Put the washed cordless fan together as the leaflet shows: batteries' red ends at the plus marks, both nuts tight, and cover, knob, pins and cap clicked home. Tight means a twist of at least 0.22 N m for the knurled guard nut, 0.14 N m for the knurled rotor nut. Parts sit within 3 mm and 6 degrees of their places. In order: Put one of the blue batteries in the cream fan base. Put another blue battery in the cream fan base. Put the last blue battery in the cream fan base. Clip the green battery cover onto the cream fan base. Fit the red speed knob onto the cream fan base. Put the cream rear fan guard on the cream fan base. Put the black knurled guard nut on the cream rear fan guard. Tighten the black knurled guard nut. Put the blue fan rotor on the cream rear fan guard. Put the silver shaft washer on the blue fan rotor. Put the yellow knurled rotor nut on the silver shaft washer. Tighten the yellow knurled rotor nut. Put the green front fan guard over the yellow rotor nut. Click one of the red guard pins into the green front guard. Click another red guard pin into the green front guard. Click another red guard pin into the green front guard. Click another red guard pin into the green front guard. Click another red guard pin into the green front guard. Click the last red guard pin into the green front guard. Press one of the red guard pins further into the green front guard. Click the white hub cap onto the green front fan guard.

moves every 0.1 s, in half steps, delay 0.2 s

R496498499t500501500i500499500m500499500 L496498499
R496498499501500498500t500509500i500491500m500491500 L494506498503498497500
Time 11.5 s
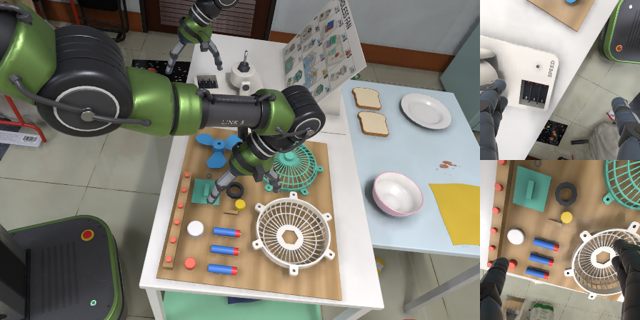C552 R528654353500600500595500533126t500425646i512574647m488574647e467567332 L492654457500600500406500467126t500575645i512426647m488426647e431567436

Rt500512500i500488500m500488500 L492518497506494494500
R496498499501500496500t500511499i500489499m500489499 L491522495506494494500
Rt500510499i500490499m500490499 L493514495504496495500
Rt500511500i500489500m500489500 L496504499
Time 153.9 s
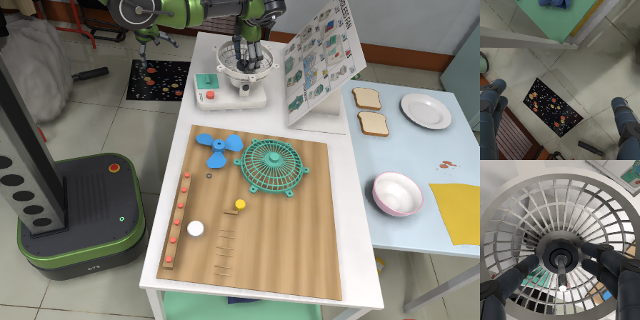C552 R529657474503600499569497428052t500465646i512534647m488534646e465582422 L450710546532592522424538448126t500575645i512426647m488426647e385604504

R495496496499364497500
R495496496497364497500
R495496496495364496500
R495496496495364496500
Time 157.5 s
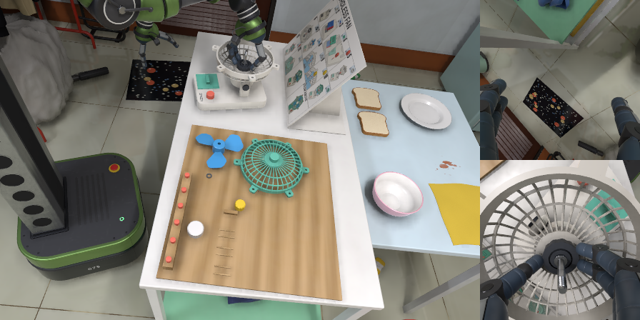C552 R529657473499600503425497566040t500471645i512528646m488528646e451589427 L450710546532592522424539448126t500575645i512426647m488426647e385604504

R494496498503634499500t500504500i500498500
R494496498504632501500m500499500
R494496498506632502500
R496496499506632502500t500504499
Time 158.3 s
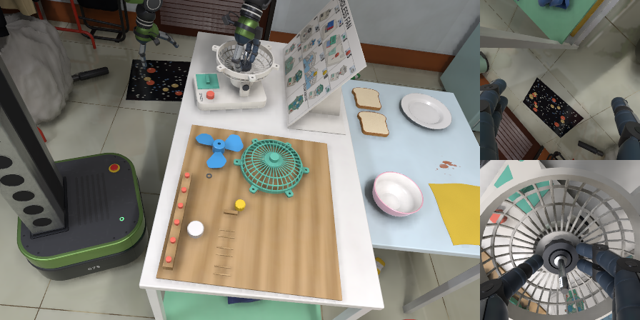C552 R529657473506600504566493575041t500470645i512528647m488529647e471569437 L450710546532592522424539448126t500575645i512426647m488426647e385604504

R498498499505632504500t500504500m500499500
R499498497504634506500t500504499i500498499m500498500
R498498499504634506500
R499498497504634506500t500502499i500499500m500499500
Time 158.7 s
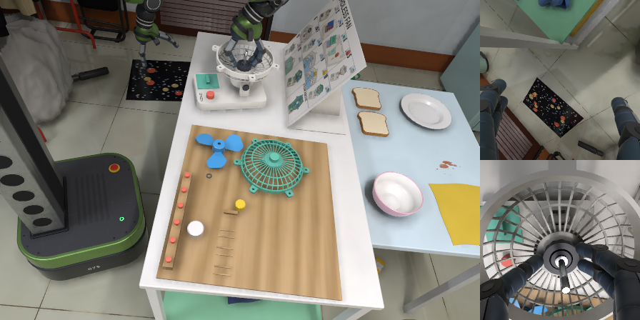C552 R528657474506600502600493506041t500471646i512528646m488529646e473572431 L450710546532592522424539448126t500575645i512426647m488426647e385604504

R499500497504632506500t500501500i500501501
R501502498502634505500
R499502497502634505500
R499504497501634503500
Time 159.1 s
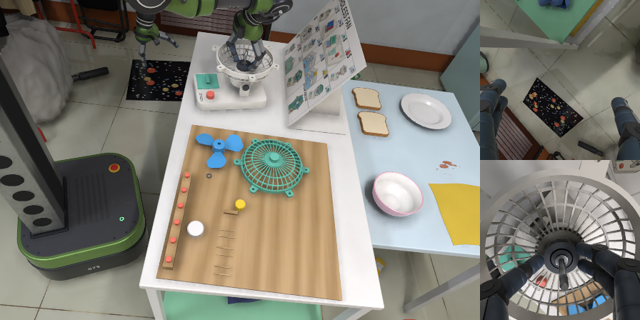C552 R529657474503600499575497434040t500471645i512528647m488529646e466582423 L450710546532592522424539448126t500575645i512426647m488426647e385604504

R499504497502630501500t500501500
R498504499501610498500
R498502499501584498500m500499500
R501502498501556498500i500497499
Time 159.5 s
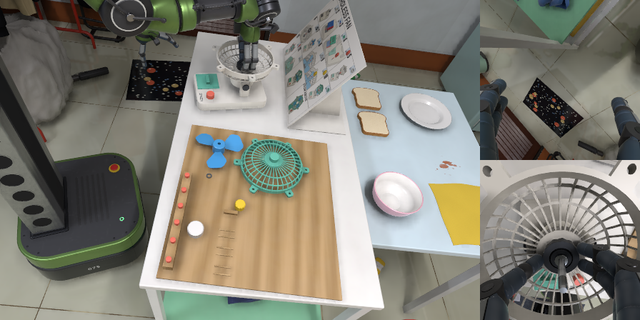C552 R529658474499600498510498400042t500470646i512530647m488529646e455591417 L450710546532592522424539448126t500575645i512426647m488426647e385604504

R501502498501534498500t500502499
R501500498501518498500m500498500
R498500499
Rt500503499i500497499m500497499
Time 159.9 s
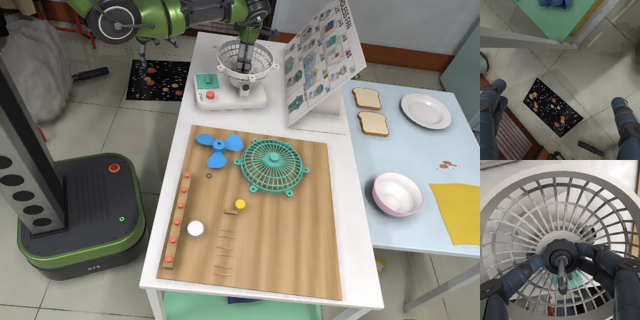C552 R529658474499600498483498401041t500471645i512529647m488530646e451593415 L450710546532592522424538448126t500575645i512426647m488426647e385604504

Rt500505499i500496499m500496499
hold
Rt500505499i500495499m500496499
Rt500511498i500491498m500491498
Rt500515496i500487497m500488497
R498500499500504500500t500516496m500487497
R498502499500508500500i500486497m500486497
R499502497500518500500t500517495i500485496
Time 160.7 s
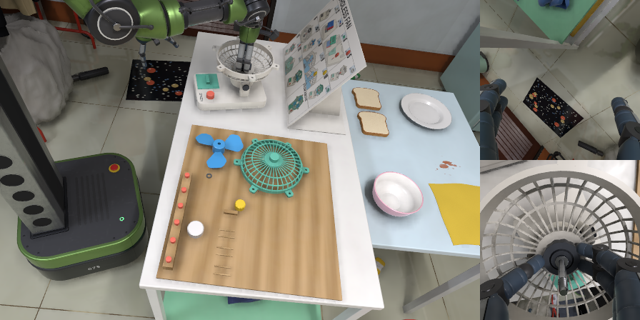C552 R529658474500600498482498402039t500473645i512528646m488529646e451593415 L450710546532592522424539448126t500575645i512426647m488426647e385604504

R499502497500532500500m500485496
R499502497500544500500
R499502497500554500500t500515496i500486497m500486497
R497502497500560500500m500487497
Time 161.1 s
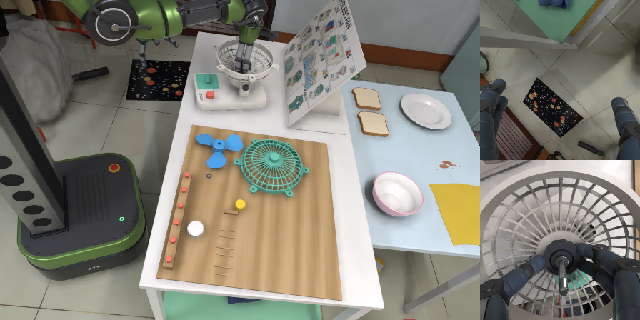C552 R529658474499600499468498405038t500473645i512528646m488528646e449594415 L450710546532592522424539448126t500575645i512426647m488426647e385604504

R497502497500564500500
R496502499500560500500t500515496i500488497
R496502499500546500500
R494502500500530500500t500514496
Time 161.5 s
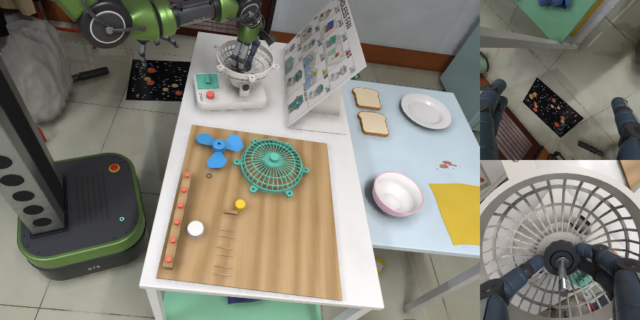C552 R530658473499600499439499421039t500472645i512527646m488529646e446595415 L450710546532592522424538448126t500575645i512426647m488426647e385604504

Ri500490498
Ri500492498
Rt500513497m500487497
Rt500512497
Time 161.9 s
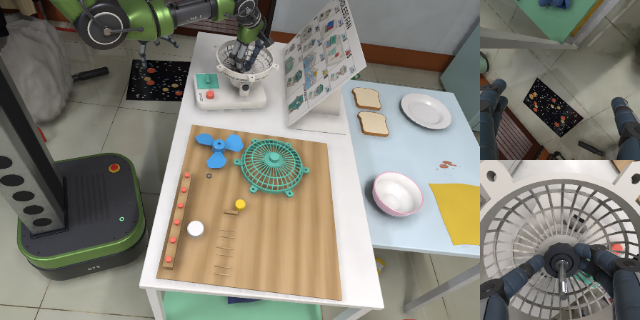C552 R530658473499600499431499428038t500473645i512525646m488529646e445596415 L450710546532592522424539448126t500575645i512426647m488426647e385604504

Ri500493498
Rt500509498i500495499m500490498
Rt500503500i500498500m500497500
Rt500499500i500501500m500501500
Rt500498500i500501500m500502500
Rt500497500i500502500m500503500
Rt500496500i500503500m500504500
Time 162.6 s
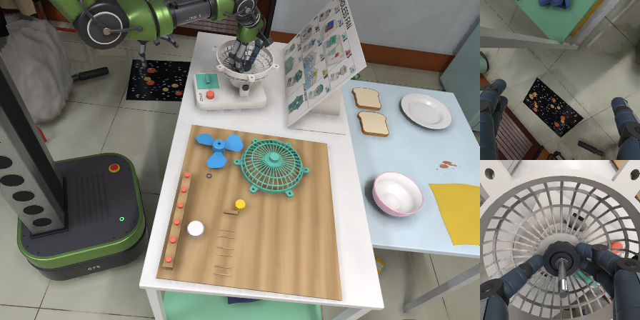C552 R529658473499600499430499429042t500471645i512528647m488531647e445596415 L450710546532592522424539448126t500575645i512426647m488426647e385604504

Rt500494500i500506500
Rt500496500i500507500m500504500
Ri500506500
Ri500505500m500503500
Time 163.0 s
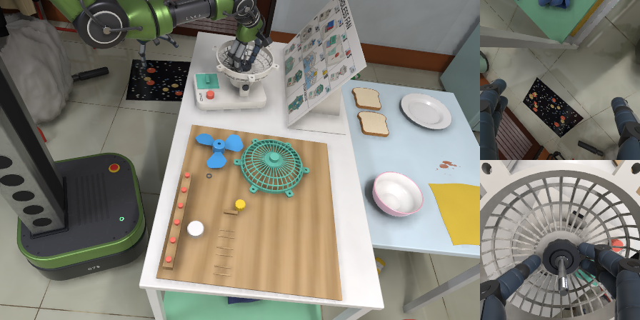C552 R529658474499600499430498429051t500465645i512533646m488534646e445596415 L450710546532592522424538448126t500575645i512426647m488426647e385604504

R499498497m500501500
R499482497i500499500m500499500
R499464497
R498440499
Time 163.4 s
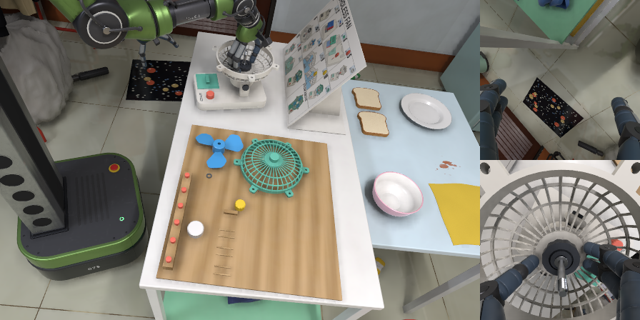C552 R529658474499600499430498429054t500465645i512537646m488536646e445596415 L450710546532592522424539448126t500575645i512426647m488426647e385604504

R498428499
R495428496505502493500
R495436490508502488500
R490446475508504488500
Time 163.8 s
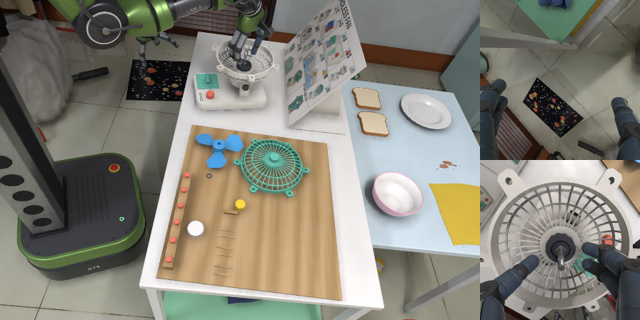C552 R529647474500600500429500429053t500465645i512535646m488535646e444596414 L450710546532592522424539448126t500575645i512426647m488426647e385604504

R487450457507504492500
R483462435503506497500
R477478414499508502500
R471504395495512507500
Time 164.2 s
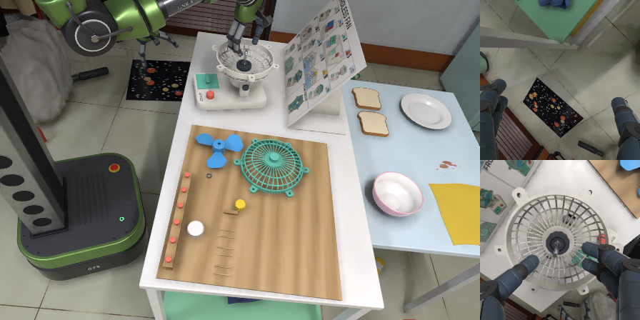C552 R527638468506600504428507431053t500465645i512535646m488535646e438599409 L450710546532592522424539448126t500575645i512426647m488426647e385604504

R468526381492514510500
R467548376494516511500
R467562376495516509500
R468574381495516507500
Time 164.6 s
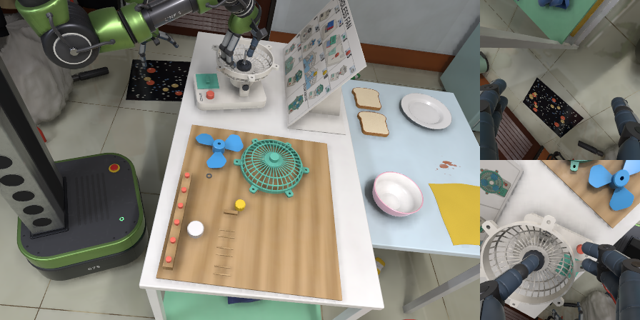C552 R522641449502600501423502437053t500465645i512535646m488535646e430602402 L450710546532592522424539448126t500575645i512426647m488426647e385604504

R468578385497516503500
R470582392497516501500
R472584403500514500500
R478582423500510500500
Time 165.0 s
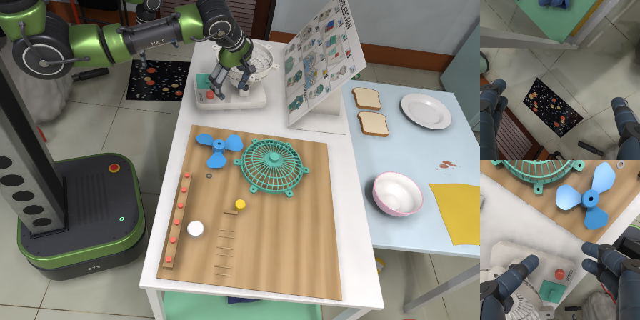C552 R517654429499600500417499444053t500465645i512535646m488535646e420604396 L450710546532592522424539448126t500575645i512426647m488426647e385604504

R484578443500508500500
R490564467
R493548483
R496528494
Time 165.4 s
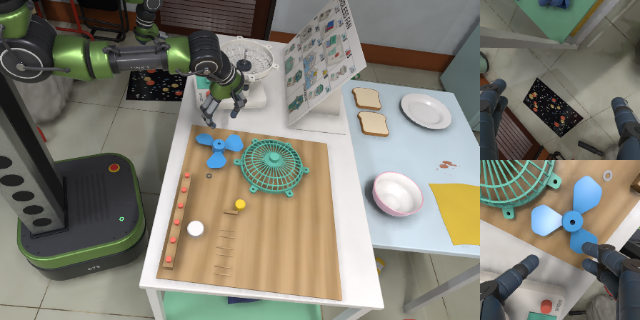C552 R514668418498600500414498449053t500465645i512535646m488535646e415604394 L450710546532592522424539448126t500575645i512426647m488426647e385604504

hold
hold
hold
hold
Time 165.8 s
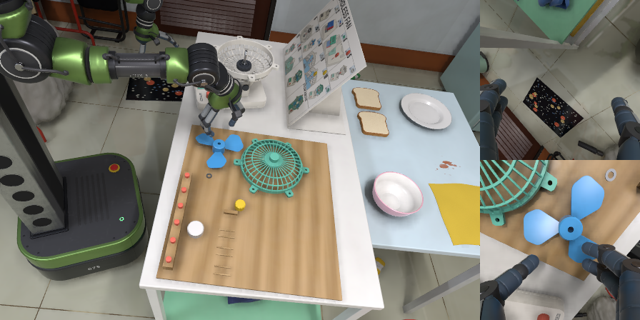C552 R514672418498600500414498449053t500465645i512535646m488535646e415604394 L450710546532592522424539448126t500575645i512426647m488426647e385604504

hold
R500494489t500504500i500496500m500496500
R500488477498498499500i500495500m500495500
R500482464t500501500i500499500m500499500
R499480460t500507499i500495499m500495499
R500488464500498500500t500501500i500498500m500498500
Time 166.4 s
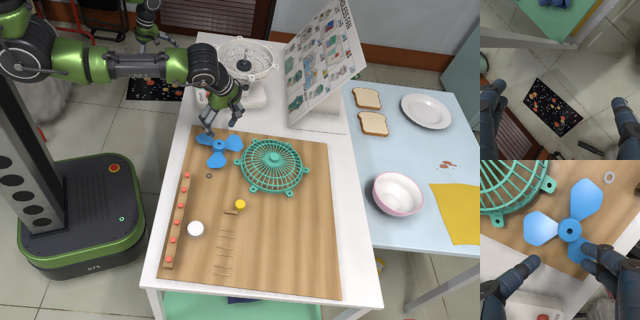C552 R514671415498600499414498449047t500468645i512532646m488532647e414604394 L450710546532592522424538448126t500575645i512426647m488426647e385604504

R499498472t500505500i500496500m500496500
R500510483t500498501i500500501m500500501
R501516492
R499514497i500501500
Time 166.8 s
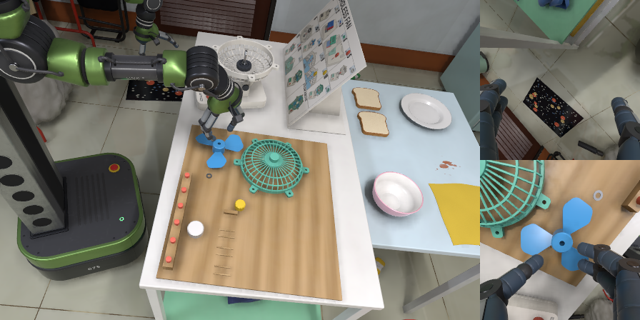C552 R514669410498600499415498448040t500472645i512529646m488529646e414604394 L450710546532592522424539448126t500575645i512426647m488426647e385604504

R498508499498500499500m500501500
hold
hold
R498498499
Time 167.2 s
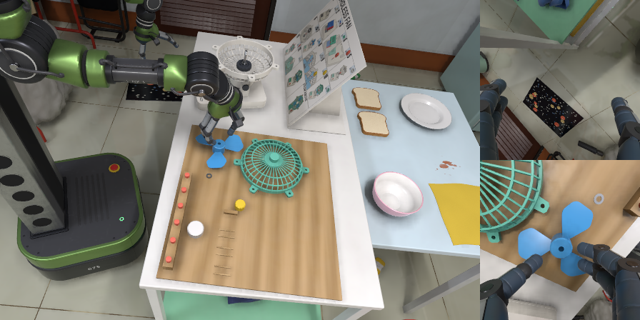C552 R514671409498600499415498448043t500469646i512530647m488530647e414604394 L450710546532592522424538448126t500575645i512426647m488426647e385604504

hold
R498504499
R498516499
R498526499502500501500
R498534499
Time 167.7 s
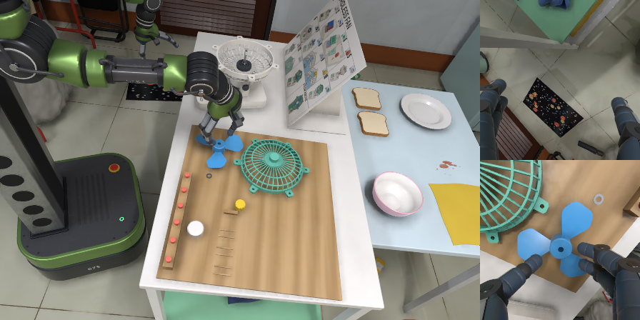C552 R514672409498600498415498448044t500469646i512530646m488530647e414604394 L450710546532592522424539448126t500575645i512426647m488426647e385604504

R498534499
R497534501
R498524499
hold
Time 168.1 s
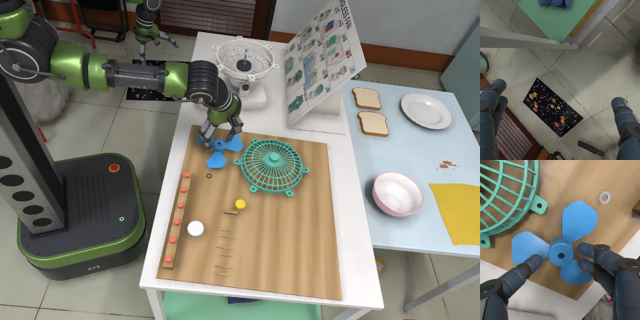C552 R514678409498600499415498448044t500469646i512530646m488530647e416604394 L450710546532592522424539448126t500575645i512426647m488426647e385604504

R498504499
hold
hold
hold
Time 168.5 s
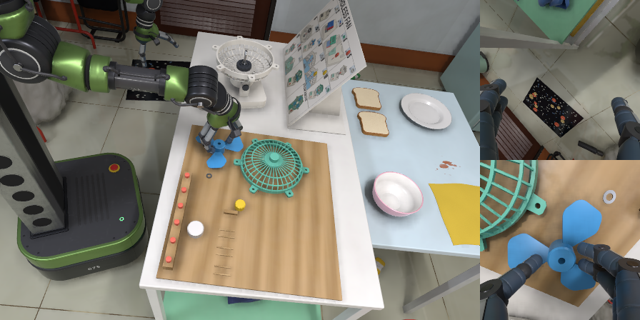C552 R514680409498600499415498448044t500469646i512530646m488530647e416604394 L450710546532592522424539448126t500575645i512426647m488426647e385604504

hold
R497500501
hold
hold
hold
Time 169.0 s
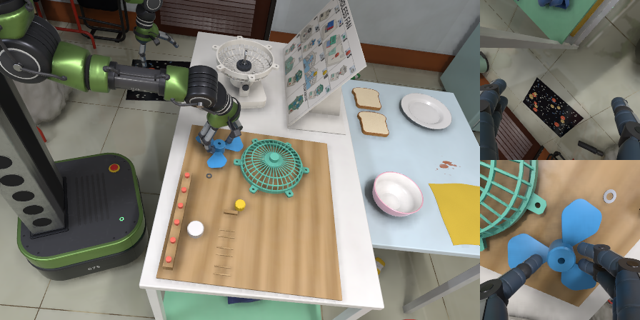C552 R514680409498600499415498448044t500469646i512530646m488530647e416604394 L450710546532592522424539448126t500575645i512426647m488426647e385604504

Rt500504500i500496500m500495500
Rt500505500i500495500m500494500
Rt500505500
Rt500505500i500495500m500495500
